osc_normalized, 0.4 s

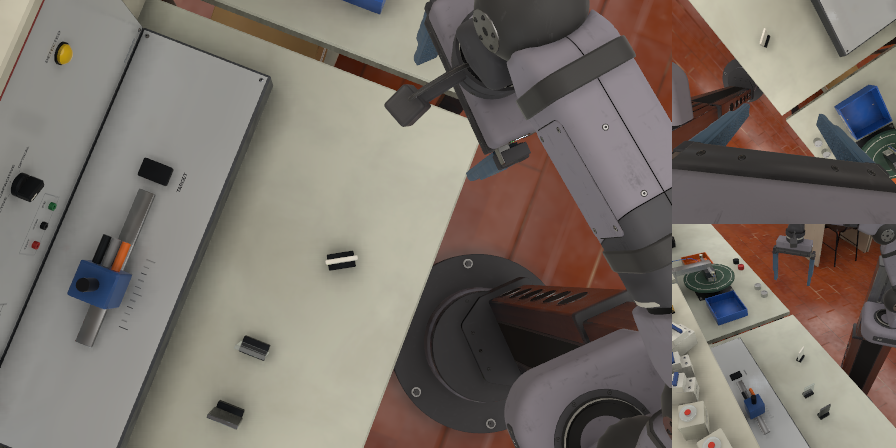R 102 -431 289, 0 0 -100, 0 -100 0, 126. Camera 286 -324 970, -3 -7 -100, -92 40 0

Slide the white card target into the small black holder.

[0.158, 0.155, -0.225, 0.051, -0.361, 0.009, -0.46]
